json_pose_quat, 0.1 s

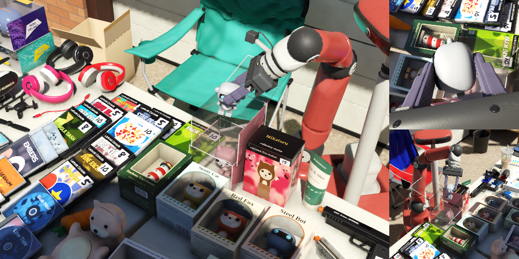R 390 207 1036, 67 -27 -70, -38 -93 -1, 49. Camera 648 1192 1756, -13 -76 -64, -99 17 0
{"arm": {"position": [0.390, 0.207, 1.036], "rotation": [0.072, 0.903, -0.178, 0.384], "gripper": 0.049}}

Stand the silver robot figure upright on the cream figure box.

{"arm": {"position": [0.396, 0.238, 1.057], "rotation": [0.048, 0.900, -0.113, 0.418], "gripper": 0.044}}
